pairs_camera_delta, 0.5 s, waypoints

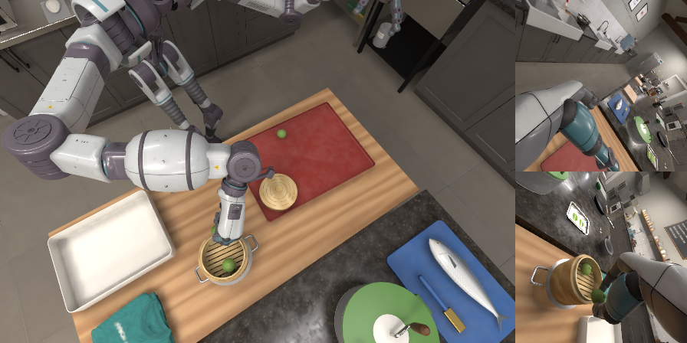R -116 169 743, -49 39 78, 7 91 -41, 15, tips 22 33 153, 23 81 155, 9 56 79. L 380 -487 813, -28 96 -5, -94 -29 -20, 119, tips 21 14 152, 30 -130 154, 6 -130 154. Base. Camera 996, 0 -38 -92

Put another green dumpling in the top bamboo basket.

R: position x=-15 y=+68 z=-10 rotation rx=-0.2 ry=+2.0 rz=+4.2 grip=-14 thumb thumb_x=+1 thumb_y=+8 thumb_z=-2 index index_x=+1 index_y=-9 index_z=-2 middle middle_x=+0 middle_y=-1 middle_z=+0 | L: position x=+0 y=+1 z=+1 rotation rx=+0.0 ry=-0.1 rz=+0.1 thumb thumb_x=+0 thumb_y=+0 thumb_z=+0 | base forward=+0 left=+0 turn_left=+0.0
